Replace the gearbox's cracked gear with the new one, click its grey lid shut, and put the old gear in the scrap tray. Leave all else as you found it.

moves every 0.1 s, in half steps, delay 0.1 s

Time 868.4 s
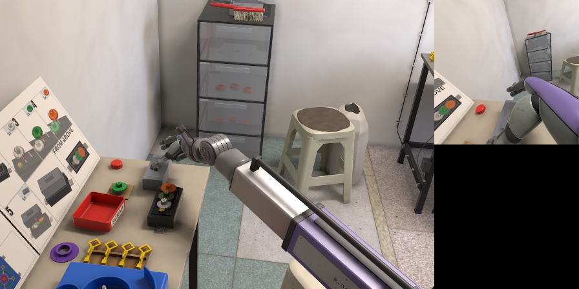C531 R464683540419558508510500600093t515490622i523603619m506604624r492531578l482532570e521661490

R503490493502494496500t500508500i500494502m500493499
R505486489505488489500t500510500i500491503m500490500
R507484485507482485500t500511500i500490502m500490500
R508484480509478481500t500511500i500490502m500490500
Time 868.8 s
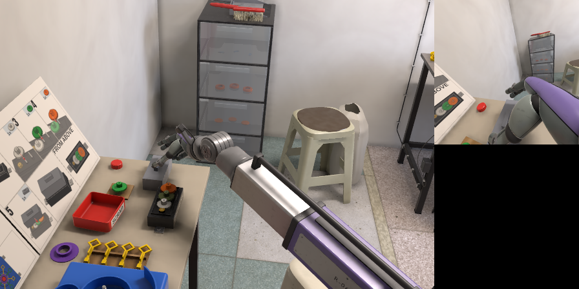C531 R464681539421561505504498600081t515500622i524595622m506596623r492531578l482532570e521660490

R507486475511476478500t500511500i500490501m500490500
R509488474513472476500t500509500i500490501m500489500
R509488474513470476500t500507500i500490500m500489500
R509488474513472476500t500505500i500490500m500489500
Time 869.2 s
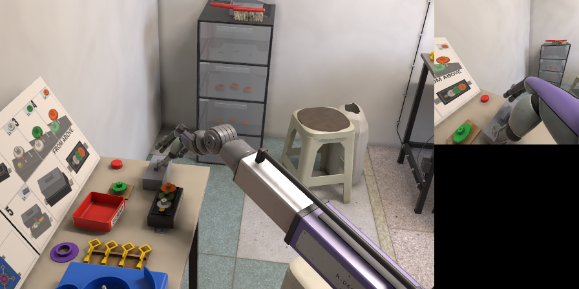C531 R466679534431572497486491599055t515512622i524582623m506582623r492531578l482532570e523655490

R506488474513472476500t500505500i500492500m500489500
R508490473513472476500t500506500i500492500m500489500
R508490473512472475500t500507500i500493500m500495500
R508492473512472475500t500507500i500494500m500496500
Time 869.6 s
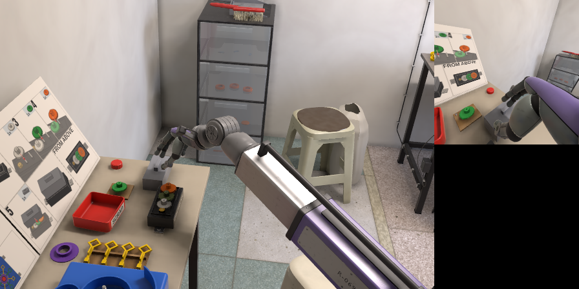C531 R468678528445583492465486593035t515519622i524571623m506568623r492531578l482532570e524650490

R508492473510472476500t500508500i500496500
R508492473511472478500t500504500
R507492471513472476500t500501500
R507492471512472475500t500502500
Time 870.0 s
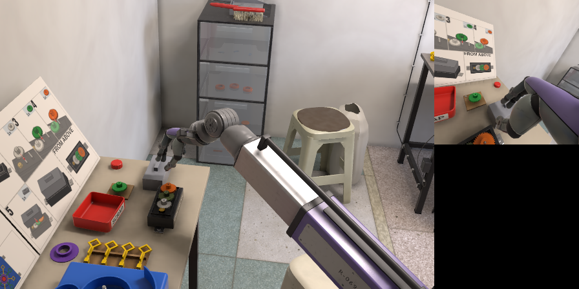C531 R470677523462592490446486583024t515527622i524566623m506566623r492531578l482532570e523644489

R507492471512472475500
R506492474512472475500
R507494471513472476500
R507496471511472478500
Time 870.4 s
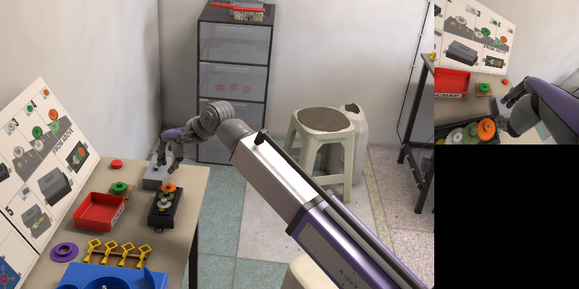C531 R472676517480598493429491570023t516528622i524566623m506566623r492531578l482532570e521640487

R507496471511472478500
R506496477510476479500
R505498479507482483500
R504498488505488489500
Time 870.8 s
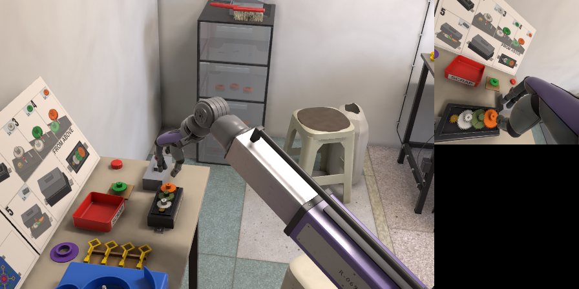C531 R473676512496600499417497556023t516528622i524566623m506566623r492531578l482532570e518636484

R503500493503492493500
hold
hold
hold
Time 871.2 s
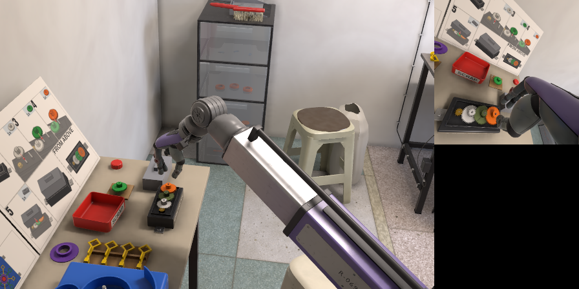C531 R474676511500600500414500552023t516528622i524566623m506566623r492531578l482532570e516635483

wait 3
R502510499
R500522497
R500532497
R502534499
R500532500
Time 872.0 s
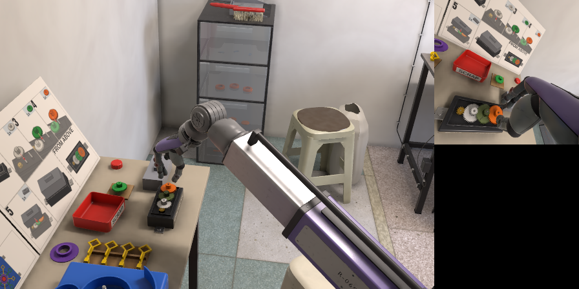C531 R474680511500600500414500552023t516528622i524566623m506566623r492531578l482532570e516638483

R500524500
R502514499
hold
hold
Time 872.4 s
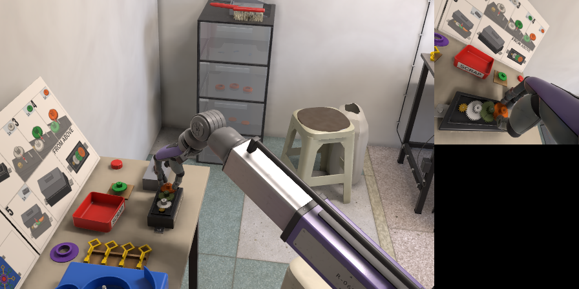C531 R474685511500600500414500552023t516528622i524566623m506566623r492531578l482532570e516643483

Rt499502500i500497500m500498500
Rt499506500i500493499m500495500
Rm500495500
Rt500506500i500495499m500495500
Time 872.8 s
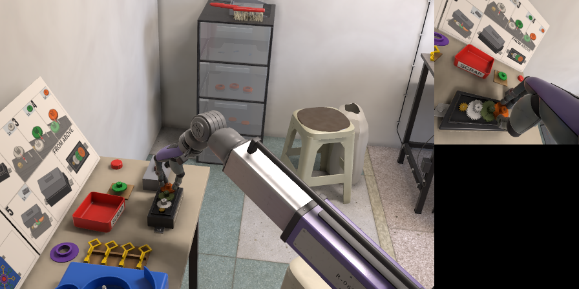C531 R474686511500600500414500552018t515531622i524563623m506564623r492531578l482532570e517643483

Rt501503499i500499500m500498499
Rt501505498i499498500m500497499r500499497l501500497
Rt500503499m500498499r500499496l501499496
Rt500503499m500497499r500499496
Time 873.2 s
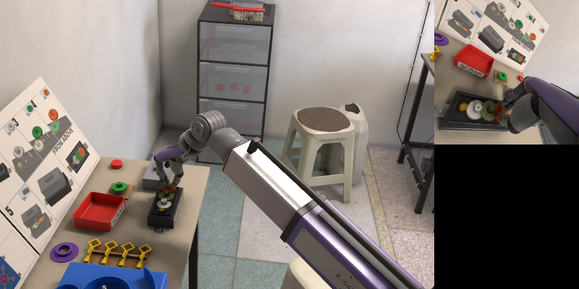C531 R474686511500600500414500552009t515536622i524559622m506560623r492531578l482532570e517643483

Rr500499496l501500497
Ri500498500r500499496
Rl501500498
Rr500500497
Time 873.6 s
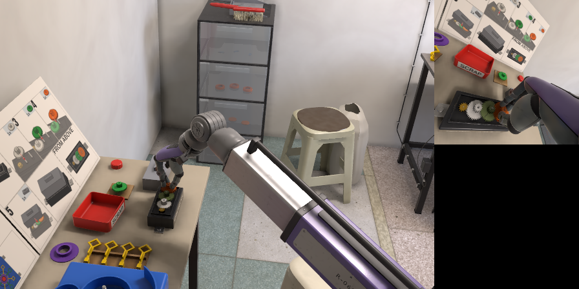C531 R474686511500600500414500552008t515536622i523558622m506560623r492529572l483531565e517643483

R500492500
R500480500
R503466500
R504458502
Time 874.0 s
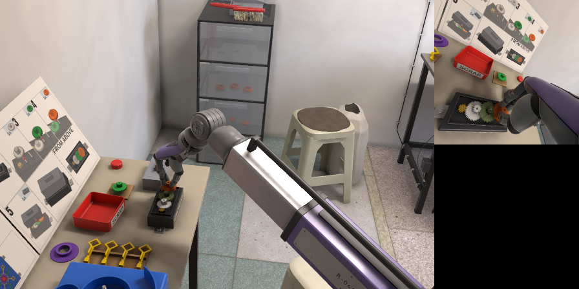C531 R473683511500600500414500552008t515536622i523558622m506559623r492529571l483531563e516642483

R509462516t500504499r500500498l501500500
R517474535
R527496557
R536518575m500497499r500500498l501500500
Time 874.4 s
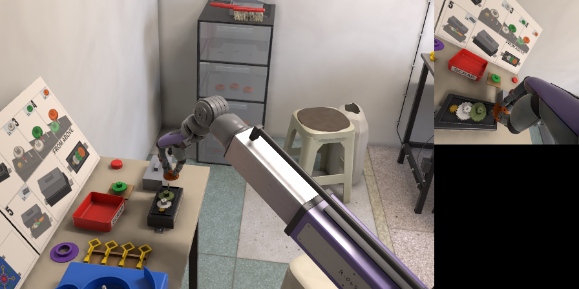C531 R476677515500600500414500552008t515536622i523558622m506559623r492529570l483531563e517636486

R536540582t500505498i500498499
R535558578r499500497l501500499
R528568561
R518564536
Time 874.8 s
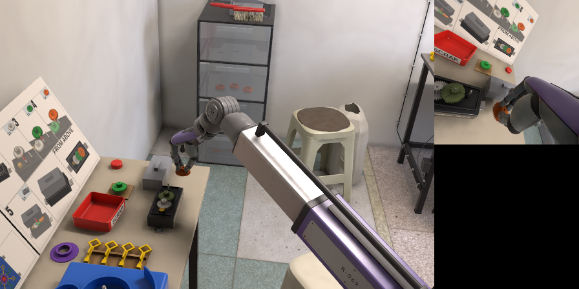C531 R483686531500600500414500551007t515536621i524558622m506559623r492529569l483531562e523642500

R509552516
R505538504
R502522499
R500512497
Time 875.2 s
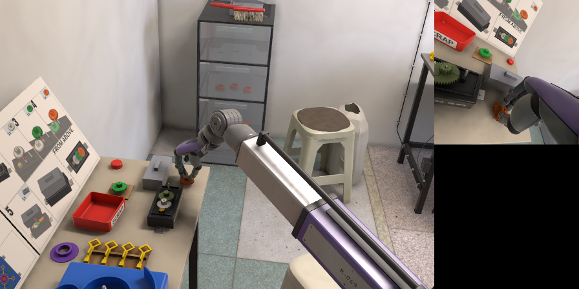C531 R484696534500600500414500552007t515536621i524558622m506559623r492529569l483531561e525652504

hold
hold
hold
Rt500502499i500499500m500498499r500500499l501500500
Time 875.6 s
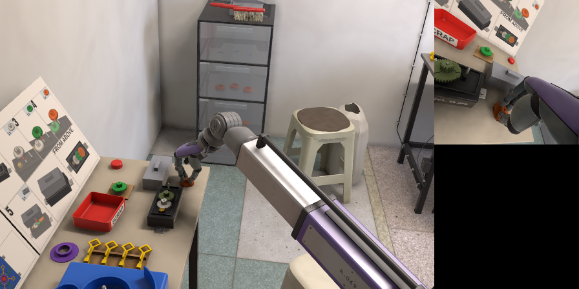C531 R484698534500600500414500552007t515536621i524558622m506559623r492529569l483531561e525653504

R500496500t500499500i500501500m500499500r500500501l500500501
R500494500m500501500r499500500l500500501
Ri500501500r500500499l501500500
R502496499t500499500i500501500m500502500r500500499l501500500
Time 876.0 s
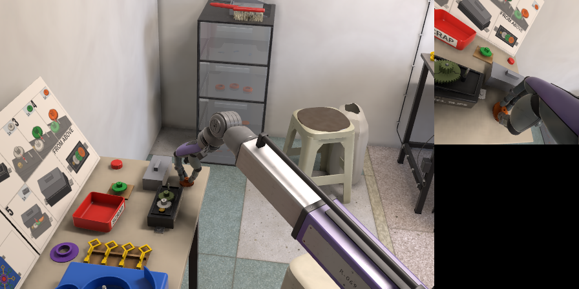C531 R484697534500600500414500552010t515535621i524559622m506560623r492529570l482531562e525653504

R502494499i500502500
R502482499t500497500i500503500m500503500
R500468497t500495500i500505501m500505500r500501503l500500502
R495450482i500505501m500504500r500502504l500501504
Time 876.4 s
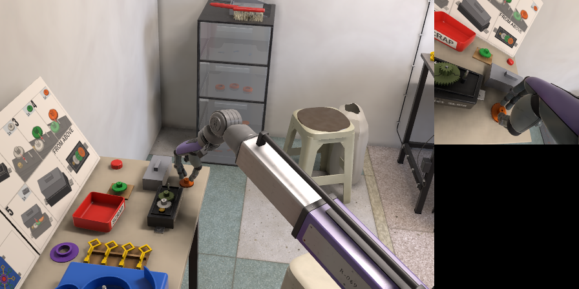C531 R484695534500600500414500552014t515533621i524562622m506563623r492529569l483531561e525652504

R487440460r499502505l500501505
R477440433l500501504
R469448414r500501503
R467456404r500500502l500501502
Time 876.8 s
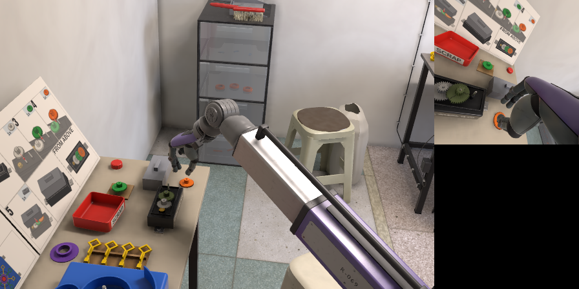C531 R481684525500600500414500552021t515530621i524566623m506566623r491531575l482532566e523643498

R467464404l500501502
R472476417r500500501l500501504
R478486440r500500501l500500503
R488494465
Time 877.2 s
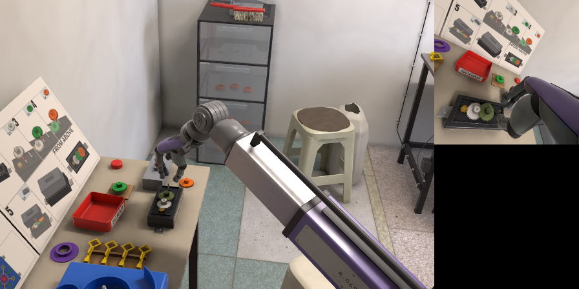C531 R474678508500600501414500552021t515530621i524566623m506566623r491532578l482532569e518637481

R496498483
R498500494
hold
hold
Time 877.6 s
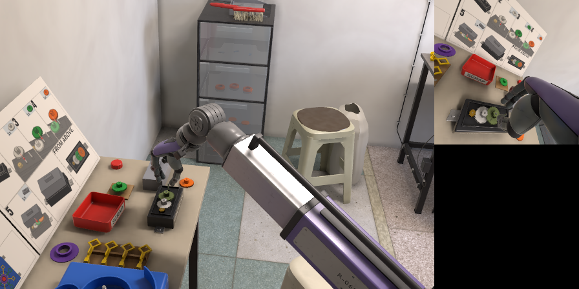C531 R473678504500600500414500552021t515530621i524566623m506566623r491532578l482532570e516637477

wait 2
R502510499
R502522499
R502534499
R501534502
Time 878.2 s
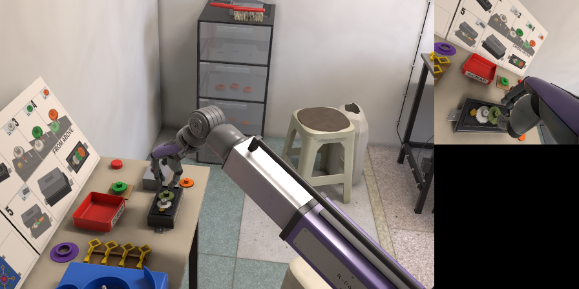C531 R473680504500600500414500552021t515530621i524566623m506566623r491532578l482532570e516639477

R501530502
R502524499
R502514499
hold
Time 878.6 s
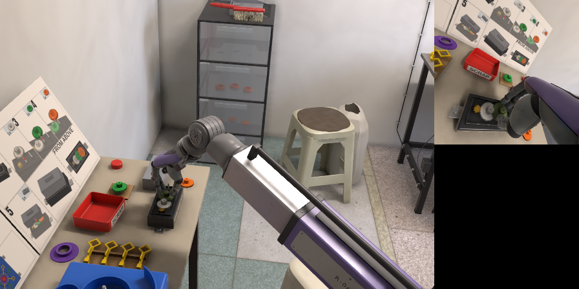C531 R473686504500600500414500552021t515530621i524566623m506566623r491532578l482532570e516644477

hold
Rm500498500
Rt500504501i500497501m500495500
Ri500494500m500495500
Rt500504500i500496500m500495500
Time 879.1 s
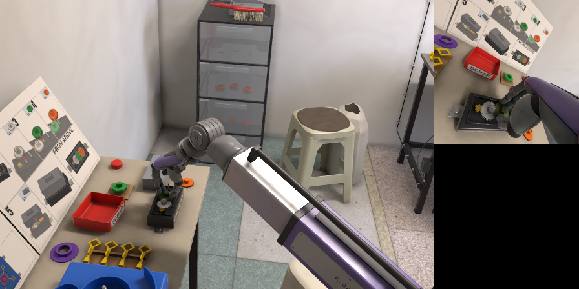C531 R473687504500600500414500552019t515530622i524565623m506564623r491532578l482532570e516645477

Rt500505500i500495499m500496500
Rt500503499i500499500m500498499
Rt500505498i499498500m500497499r500499496l501500497
Rt500503499i499500500m500498499l501499496
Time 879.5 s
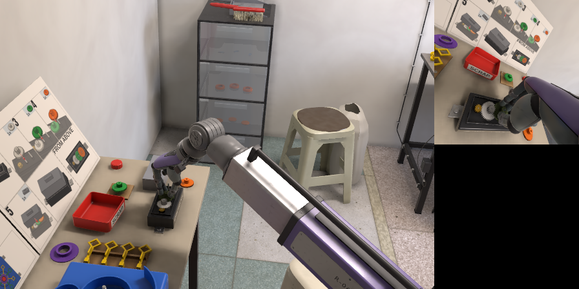C531 R473687504500600500414500552009t515536622i524560622m506559623r491532578l482532570e516645477

Rt500503499i500499500m500497499r500499496
Rr500499496l501500497
Rr500499496
Rt500503499i500499500r500499496l501500498
hold
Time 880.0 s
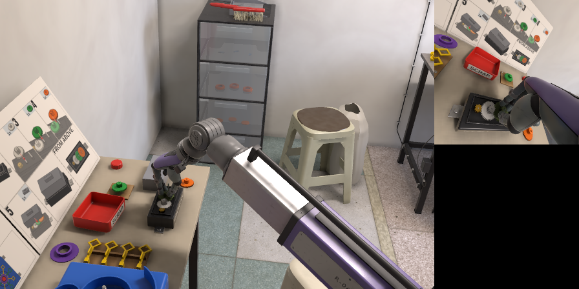C531 R473687504500600500414500552007t515537621i524559622m506559623r492530572l483531564e516645477

Ri500499500
R502492499
R502480499
R502466499
R502456499
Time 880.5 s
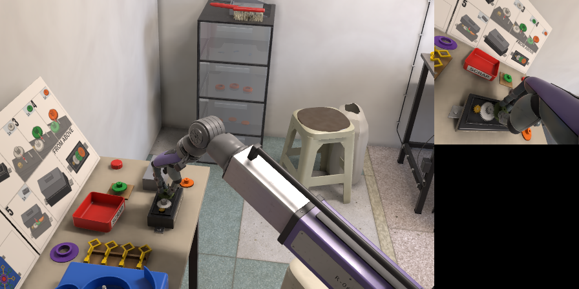C531 R473685504500600500414500552007t515537621i524559622m506559623r492529571l483531563e516644477

R504458488
R507466471
R511480446
R515494421
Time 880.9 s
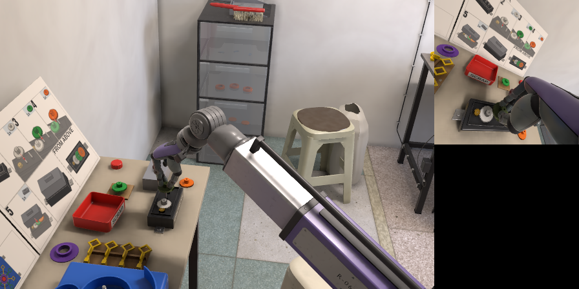C531 R474678500500600500414500552007t515537621i524559622m506559623r492529571l483531563e517637475

R520510403
R521524397
R518540404i499498500m500496499r500500498
R516556415498500501500t500504499l501500500
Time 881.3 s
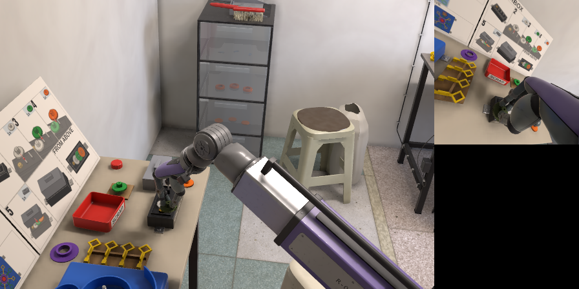C531 R477681482500600501414500552007t515537621i524559622m507559623r492529571l483531563e521639459

R513564435t500505499r500500497l501500499
R509564460
R503552481r500500497
R503538493t500504499i500499500r500500498
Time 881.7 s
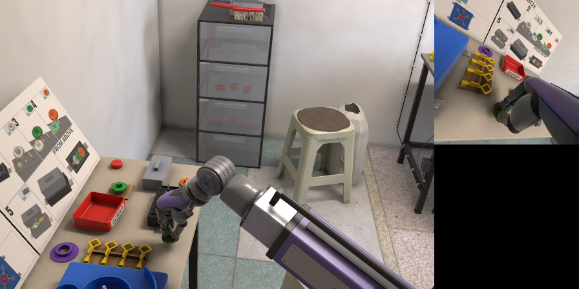C531 R479693470499600500414499552007t515537622i523558622m507558623r492529569l483531562e525650446

R502522499t500503499m499497499r500500499l501500501
R501512502r499500500
Rt499503499m500498499r499500501l500500502
Rt499502499i501500500l500500503
